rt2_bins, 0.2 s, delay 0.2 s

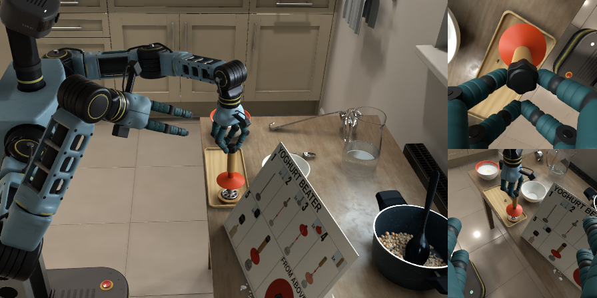R 369 -268 1216, 52 64 -57, 81 -57 11, 112, tips 19 -66 131, 19 66 131, -19 66 131, -19 -66 131. L 554 22 941, 2 -1 -100, -88 -47 -1, 22, tips 19 19 129, 19 -19 130, -19 -6 130, -19 4 131. Base. Camera 403 -1181 1778, 9 81 -58, 100 -9 3

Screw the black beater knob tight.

0 128 128 128 128 128 128 0 128 128 128 128 128 128 128 128 128 128 128 128 132 127 128 128 128 75 238 128 128 128 128 128 128 128 128 128 128 128 128 128 128 128
